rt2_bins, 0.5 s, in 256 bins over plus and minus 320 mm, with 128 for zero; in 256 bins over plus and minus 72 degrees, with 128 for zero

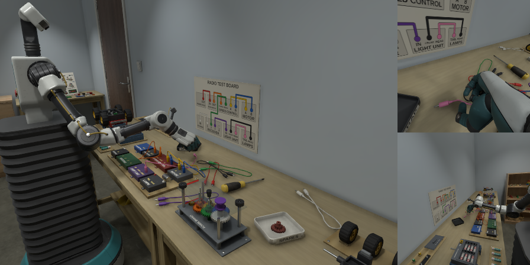R 556 -502 58, 36 22 -90, 56 -83 2, 6, tips 17 32 106, 18 63 108, 6 43 74, -10 40 66, -21 39 59. Base. Camera -87 -1528 533, 53 79 -31, 83 -56 -3

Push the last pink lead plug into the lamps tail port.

0 127 127 123 133 124 129 236 128 128 128 128 128 128 128 128 128 128 128 128 128 128 128 128 128 128
